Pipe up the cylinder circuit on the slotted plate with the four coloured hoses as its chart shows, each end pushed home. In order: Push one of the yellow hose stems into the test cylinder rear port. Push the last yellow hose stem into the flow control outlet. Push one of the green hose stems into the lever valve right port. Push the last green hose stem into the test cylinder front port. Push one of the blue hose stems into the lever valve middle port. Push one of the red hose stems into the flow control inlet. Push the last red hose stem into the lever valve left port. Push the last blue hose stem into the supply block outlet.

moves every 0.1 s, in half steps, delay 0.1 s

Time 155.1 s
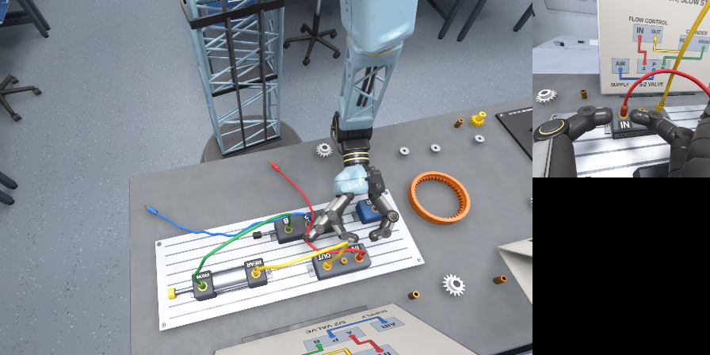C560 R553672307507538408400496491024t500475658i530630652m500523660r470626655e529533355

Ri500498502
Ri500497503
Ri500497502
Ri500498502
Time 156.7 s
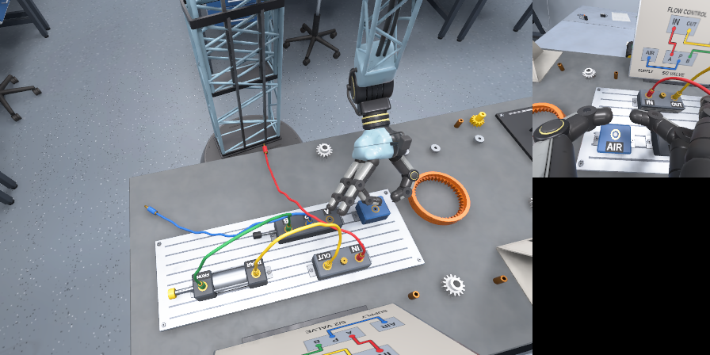C560 R567663329517561423404495474024t500475658i530624657m500523660r470625657e531509363

R442486577533482514500
R427494567533482514500
R420500558532482516500
R414508551532482516500
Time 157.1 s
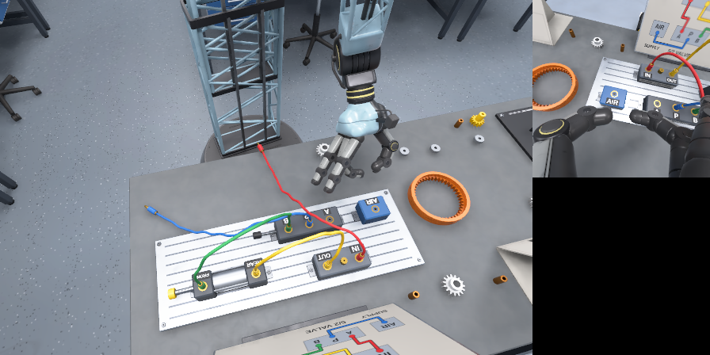C560 R554660348519580444409493459024t500475658i530624657m500523660r470625657e518492367

R413516545530484519500
R412526540530484519500
R411536536530484521500
R412544529529484523500
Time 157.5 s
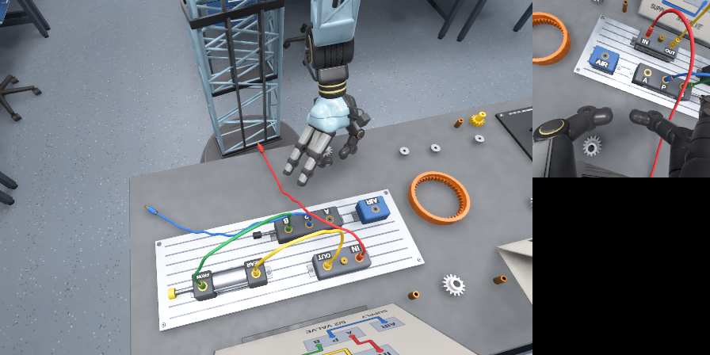C560 R536665358514592464416492446024t500475658i530624657m500523660r470625657e510488367

R415552525527484523500
R421558522527484523500
R422564519525484524500
R428560518521486522500
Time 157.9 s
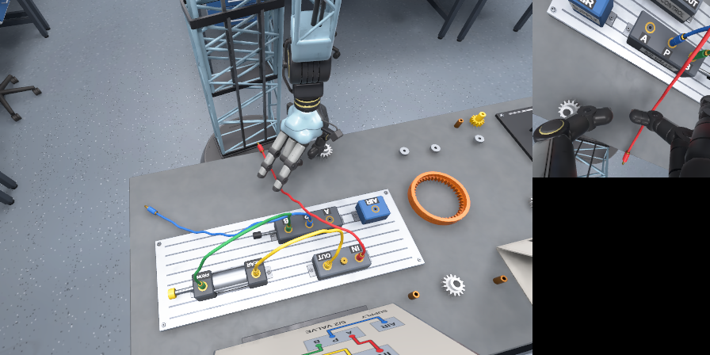C560 R521675363504598481424491436024t500475658i530624657m500523660r470625657e512492365

R442552515514490518500
R461536510508496511500
R481516506
hold
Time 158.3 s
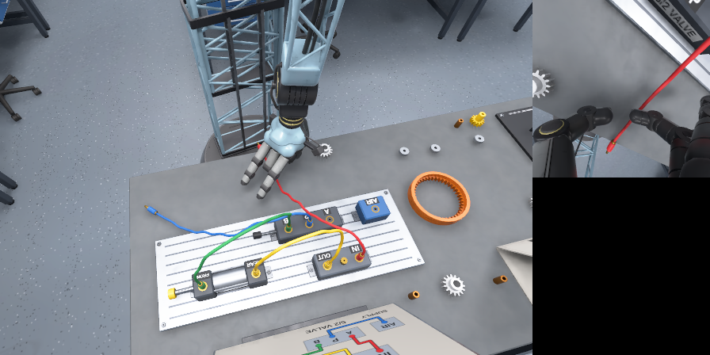C560 R508685367494599492430490430024t500475658i530624657m500523660r470625657e518501362

R500500500
hold
hold
hold
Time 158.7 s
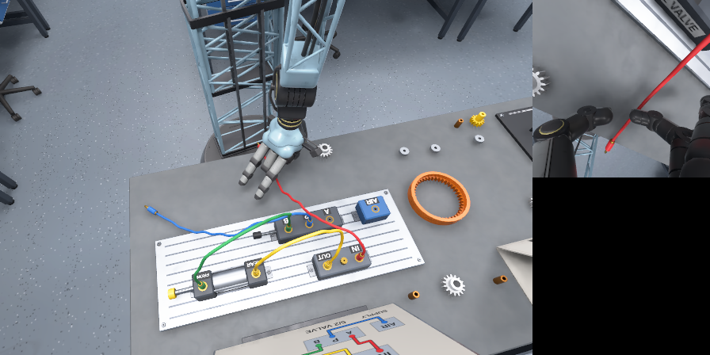C560 R507686367493599492430489430024t500475658i530624657m500523660r470625657e518502362

R487494519500506500500
R474490536500516500500
R466490543500526500500e470496494
R466494545500532500500e465498488
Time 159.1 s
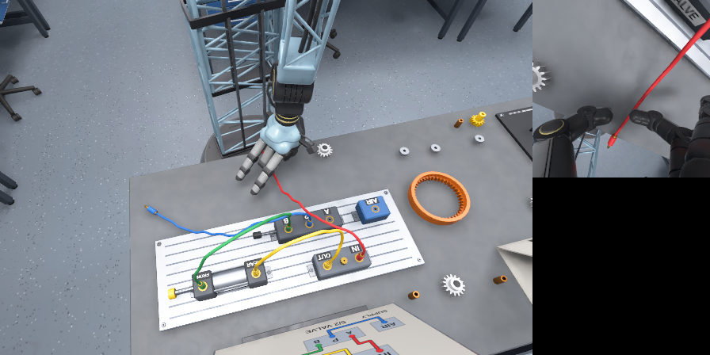C560 R505685371492599493426489434024t500475658i530624657m500523660r470625657e516501361

R466498545500534500500e456508484
R462502544500534500500e449514481
R461508540502528500500e449520481
R466508537502520500500
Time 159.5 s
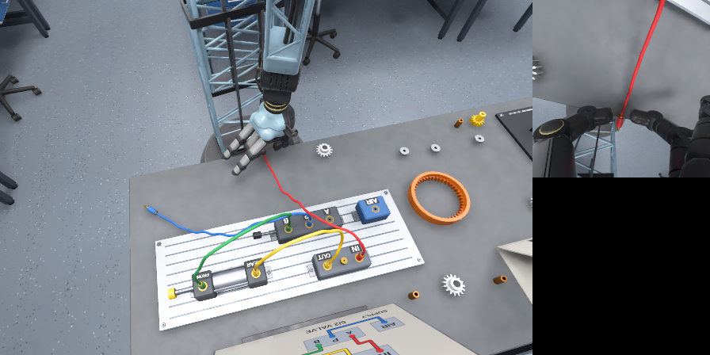C560 R497684380491599495412489454024t500475658i530624657m500523660r470625657e507503358

R482504522500512500500
hold
hold
hold
